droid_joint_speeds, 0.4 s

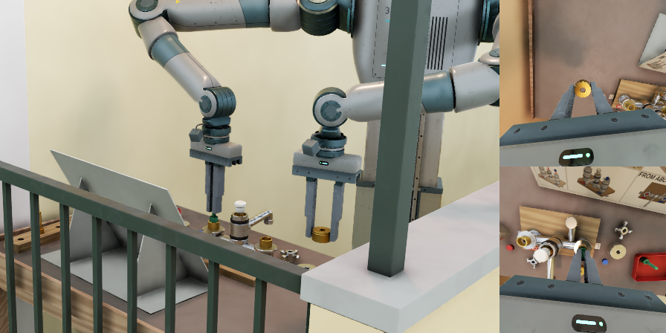R joints 42 87 -86 134 -126 62 -95, 298 -444 115, 0 0 -100, -48 -88 0, 8. L joints 79 -5 -101 78 -99 78 -105, 551 -157 173, 0 0 -100, -18 -98 0, 39. Torso joints 897. Base. Camera 1998 -38 701, -95 -18 -26, -20 98 4

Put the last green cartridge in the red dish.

[0.06, 0.12, 0.07, 0.13, 0.12, 0.08, -0.04, 1.00, 0.00, 0.01, 0.00, 0.03, -0.01, 0.00, 0.02, 0.80, 0.001, 0.000, 0.000, 0.000]
